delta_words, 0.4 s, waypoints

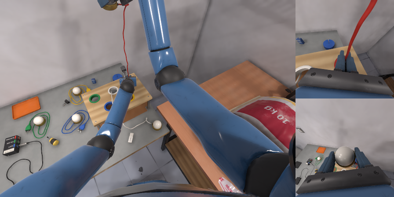R -152 242 639, -65 55 53, 63 0 78, 61. L -122 699 656, -7 53 85, 100 0 9, 8. Base. Head -8 55. Camera 1733, 0 82 57, 100 0 0

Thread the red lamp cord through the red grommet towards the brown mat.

R right 1 down 19 near 1 tipaway 0 close 10 L right 1 down 20 near 1 tipaway 0 close 8 B500500500 E500500
